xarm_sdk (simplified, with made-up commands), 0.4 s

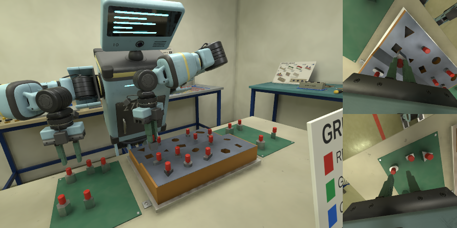R 331 -335 88, 0 0 -100, 18 98 0, 34. L 393 -65 117, 0 1 -100, -46 89 1, 15. Base. Camera 945 -258 378, -85 43 -29, 47 88 -7
right.set_servo_cartesian([330.8, -334.9, 87.6, 179.7, 0.1, 169.7])
right.set_gripper_position(263)
left.set_servo_cartesian([393.3, -65.3, 117.5, 179.4, 0.5, -152.4])
left.set_gripper_position(119)
base.move(0.0, 0.0, 0.0)

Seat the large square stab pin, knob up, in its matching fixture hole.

right.set_servo_cartesian([323.7, -354.5, 75.7, 180.0, 0.3, 167.8])
left.set_servo_cartesian([388.3, -84.3, 98.7, 179.9, 0.2, -150.9])
left.set_gripper_position(87)
base.move(-0.2, -0.1, 0.0)
